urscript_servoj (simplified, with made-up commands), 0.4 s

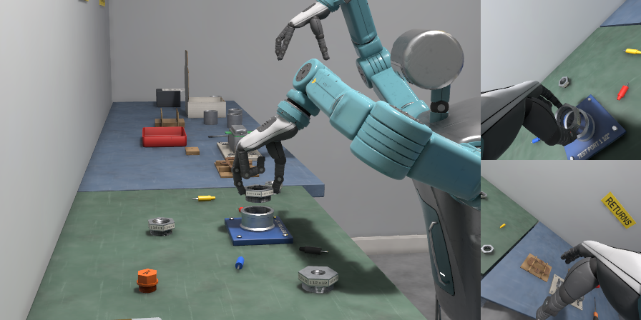R joints 169 61 -82 91 101 -115 33, 453 -360 307, 0 0 -100, 100 0 0, 96, tips 15 -12 123, 21 106 124, 4 106 125. L joints 139 46 -87 119 80 -97 82, 555 188 90, 0 0 -100, -98 -21 0, 31, tips 15 -15 124, 15 -77 125, 6 -44 65. Torso joints 77. Base. Camera 532 1425 397, 4 -98 -20, -100 -5 0
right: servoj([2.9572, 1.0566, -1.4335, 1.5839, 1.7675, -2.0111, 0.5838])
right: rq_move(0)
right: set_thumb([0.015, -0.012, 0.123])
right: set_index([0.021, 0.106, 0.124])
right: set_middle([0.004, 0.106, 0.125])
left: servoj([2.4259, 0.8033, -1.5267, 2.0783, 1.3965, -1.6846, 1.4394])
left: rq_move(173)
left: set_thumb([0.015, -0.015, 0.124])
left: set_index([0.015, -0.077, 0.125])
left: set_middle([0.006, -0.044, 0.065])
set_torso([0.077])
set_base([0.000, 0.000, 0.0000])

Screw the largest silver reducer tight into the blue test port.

left: servoj([2.3879, 0.8203, -1.5429, 2.1111, 1.3550, -1.6630, 1.4589])
left: rq_move(212)
left: set_thumb([0.017, -0.026, 0.123])
left: set_index([0.016, -0.067, 0.124])
left: set_middle([0.006, -0.045, 0.063])
